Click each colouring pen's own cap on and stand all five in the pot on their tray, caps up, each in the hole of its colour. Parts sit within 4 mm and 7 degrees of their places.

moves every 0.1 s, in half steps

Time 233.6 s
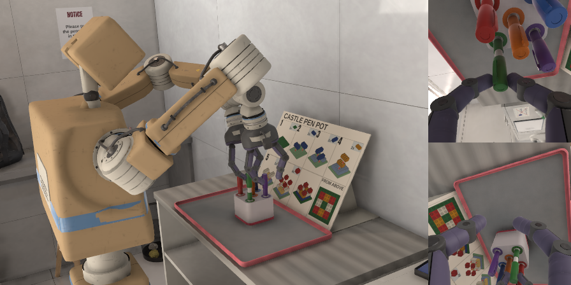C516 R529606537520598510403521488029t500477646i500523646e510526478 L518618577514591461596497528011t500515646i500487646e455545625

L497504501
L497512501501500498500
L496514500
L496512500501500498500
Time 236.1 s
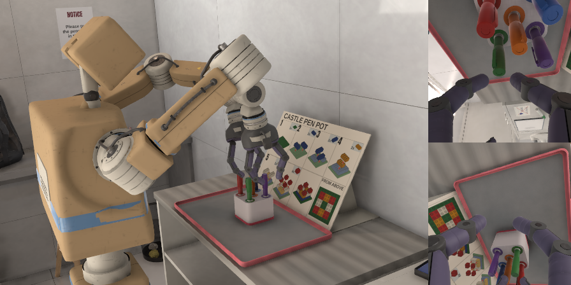C516 R529606537520598510403521488029t500477646i500523646e510526478 L518616577511591460596500528022t500519646i500481647e455544624

Lt500496500i500505500
Lt500496500i500505500
Lt500496500i500505500
Lt500496500i500505500
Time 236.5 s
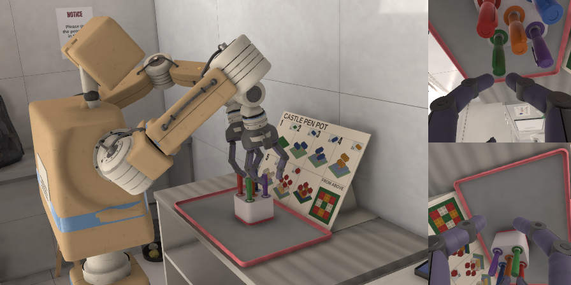C516 R529606537520598510403521488029t500477646i500523646e510526478 L518616577511591460596500528010t500514646i500487647e455544624

Lt500496500i500505500
Lt500496500i500505500
Lt500496500i500505500
Lt500496500i500505500
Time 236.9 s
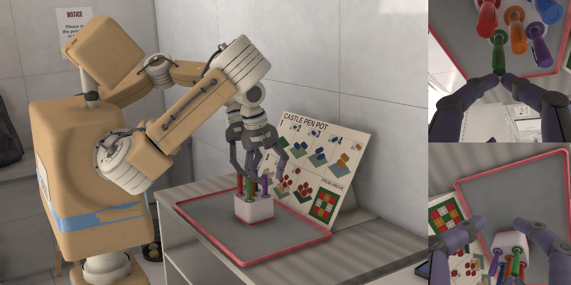C516 R529606537520598510403521488029t500477646i500523646e510526478 L518616577511591460596500528000t500509646i500492647e455544624

L496500500t500496500
L496506500t500493497i500512494
L495514502t500489495i500518491
L496522503t500495498i500508497
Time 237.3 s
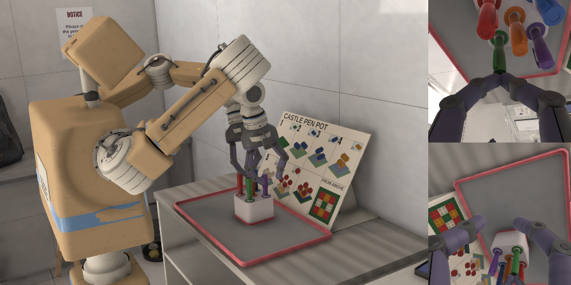C516 R529606537520598510403521488029t500477646i500523646e510526478 L518617577512591460596500528000t500508646i500496646e455544625

L497528501502500501500t500493497i500509497
L496532500t500491496i500510496
L495532502i500510497
Lt500488495i500511496
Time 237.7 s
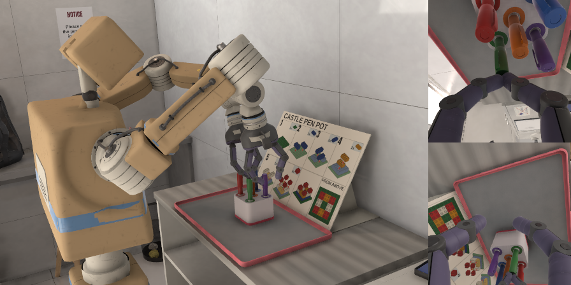C516 R529606537520598510403521488029t500477646i500523646e511526478 L518618577513591460596499528000t500510647i500498644e455545625

L495524502t500487495i500512496
L495512502t500486494i500513495
L496500500i500514494
L496488500t500485493i500516493
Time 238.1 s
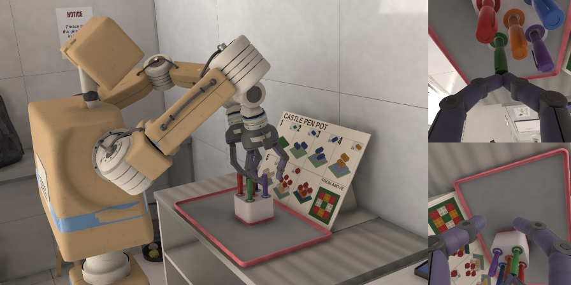C516 R530607537519598510403521488029t500477646i500523646e511526478 L518617578512591461596500528000t500508646i500497645e455545624

L495486497t500485493i500518492
L495488497t500485493i500520490
Lt500484492i500521489
Li500522488
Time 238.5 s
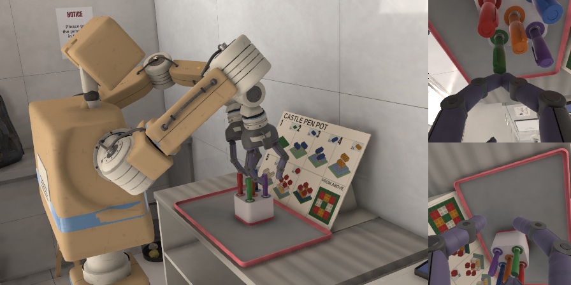C516 R529606537520598510403521488029t500477646i500523646e510526478 L518616577511591461596500528000t500507646i500497646e455544624

Lt500483491i500523487
Lt500486493i500519489
Lt500497497i500504496
Lt500511499i500487500
Lt500516500i500480501
hold
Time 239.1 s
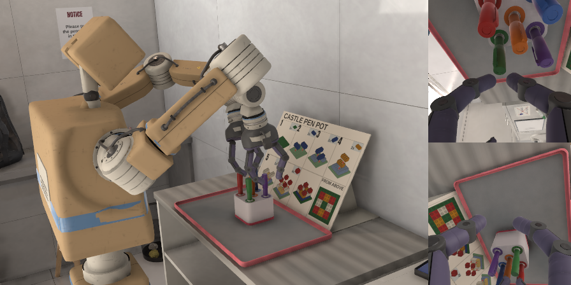C516 R529606537520598510403521488029t500477646i500523646e510526478 L518616577511591461596500528018t500519646i500485646e455544624

hold
hold
Li500499500
L497504501
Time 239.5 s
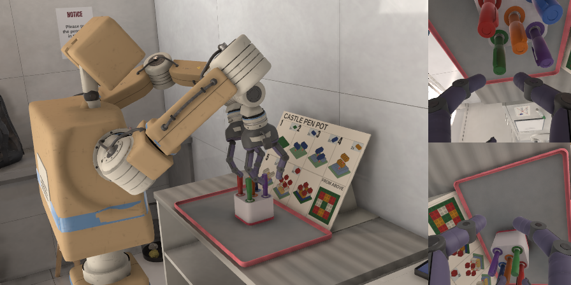C516 R529606537520598510403521488029t500477646i500523646e510526478 L518616577511591461596500528030t500524646i500477647e455544624

L497518501t500499500
L496526500
L496526500
L497518501
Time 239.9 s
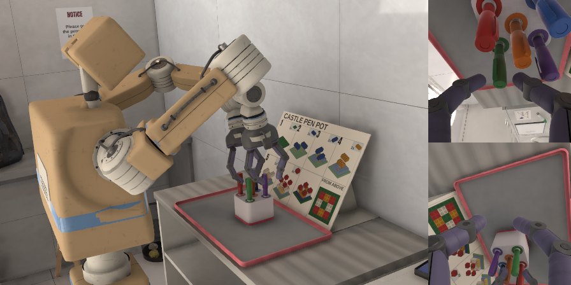C516 R529606537520598510403521488029t500477646i500523646e510526478 L518621577511591461596500528029t500523646i500477647e456546625

hold
hold
hold
Lt500495500i500505500
hold
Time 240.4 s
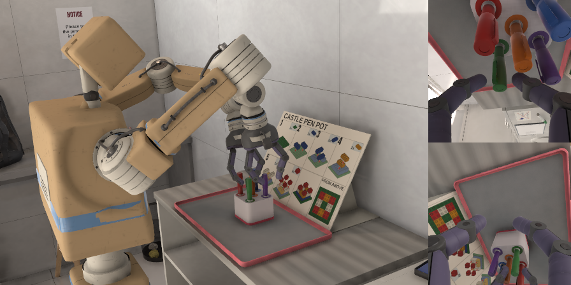C516 R529606537520598510403521488029t500477646i500523646e510526478 L518622577511591461596500528028t500522646i500478647e456547625

Lt500495500i500505500
Lt500495500i500505500
Lt500495500i500505500
Lt500495500i500505500
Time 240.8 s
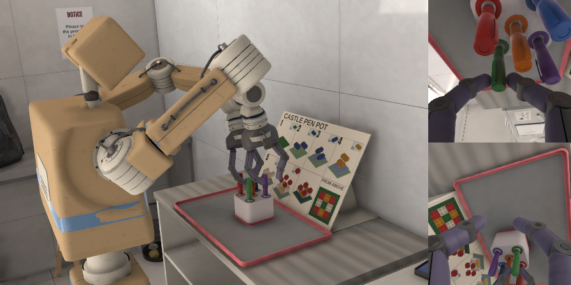C516 R529606537520598510403521488029t500477646i500523646e510526478 L518622577511591461596500528014t500514646i500484647e456547625

Lt500497500i500502500
Lt500497499i500505498
Lt500494497i500510496
Lt500491496i500514494
L496494500
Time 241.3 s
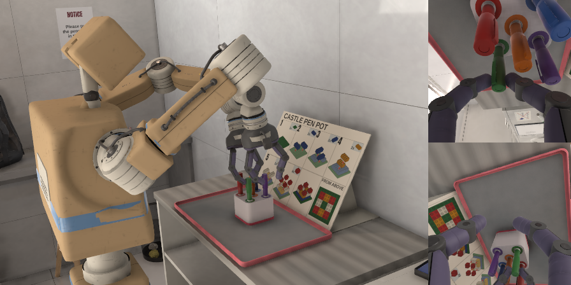C516 R529606537520598510403521488029t500477646i500523646e510526478 L518622577511591461596500528012t500513646i500485647e456547625

L496488500i500514495
L497486501t500493497i500511496
Lt500495498i500507497
Lt500496498i500506498
